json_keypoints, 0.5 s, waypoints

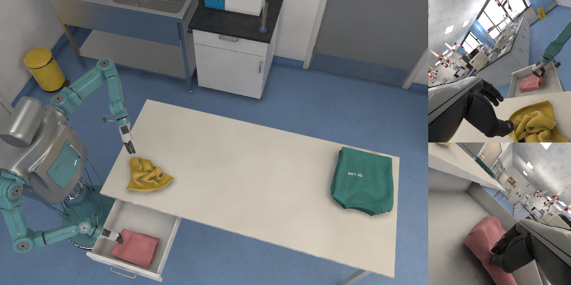R 452 -211 755, 24 0 -97, 97 1 24, 3, tips 14 31 125, 21 47 125, 5 51 127. L 415 186 1083, 11 -13 -99, -64 75 -17, 45, tips 15 -17 124, 21 -77 125, 4 -77 125. Base. Camera 1165 -572 2678, -18 49 -85, 95 30 -3
{"right": {"points": [423.8, -211.8, 871.8, 441.5, -211.3, 752.6, 463.4, -211.1, 757.9], "thumb": [14.0, 31.3, 124.5], "index": [21.2, 47.0, 124.5], "middle": [4.6, 50.8, 126.7]}, "left": {"points": [402.1, 202.1, 1200.7, 394.7, 210.7, 1076.9, 436.1, 161.9, 1088.1], "thumb": [14.8, -16.9, 124.2], "index": [21.2, -77.0, 125.2], "middle": [4.2, -76.7, 125.3]}, "base": [0.0, 0.0, 0.000]}

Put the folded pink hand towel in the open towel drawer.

{"right": {"points": [418.8, -211.9, 863.1, 432.2, -211.8, 743.4, 451.8, -211.6, 747.3], "thumb": [19.1, 69.0, 107.3], "index": [17.9, 25.1, 111.9], "middle": [5.2, 35.9, 118.0]}, "left": {"points": [402.1, 202.1, 1200.7, 394.5, 210.8, 1076.9, 436.1, 161.9, 1088.1], "thumb": [14.9, -16.9, 124.2], "index": [21.2, -76.7, 125.1]}, "base": [0.0, 0.2, 0.000]}
